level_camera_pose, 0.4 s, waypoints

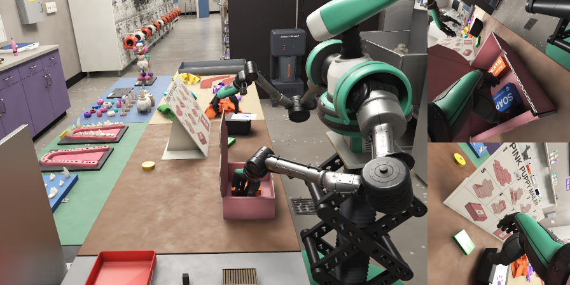R 26 514 1509, 1 94 34, -98 -6 19, 66, tips 15 6 124, 21 87 125, 4 88 125, -12 87 122, -27 90 109. L 67 645 1009, -28 96 1, -3 0 -100, 77, tips 15 0 124, 21 -92 126, 4 -92 125, -12 -92 121, -27 -94 107. Base. Camera 1476, -2 40 92, 100 5 0
R507628627501594534402494519066t500500500i500500500m500500500r500500500l500500500 L517661502472596501497500400077t500500500i500500500m500500500r500500500l500500500 B500500500

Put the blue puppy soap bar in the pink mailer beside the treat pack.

R506628627 L517661501472596501497500400075t500497501i500502500m500503500r500503500l500505501
